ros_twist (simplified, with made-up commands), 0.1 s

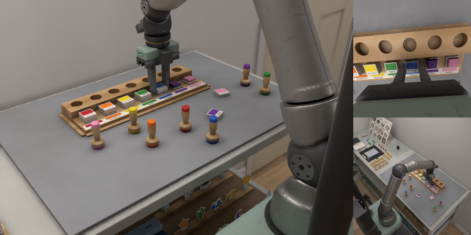R 544 -12 906, 0 0 -100, 0 -100 0, 32. Camera -229 556 1371, 67 -54 -51, -64 -77 -1

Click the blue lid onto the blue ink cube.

twist: {linear: {x: 0.003, y: 0.000, z: -0.041}, angular: {x: 0.00, y: 0.00, z: 0.00}}
gripper: {position: 0.022}
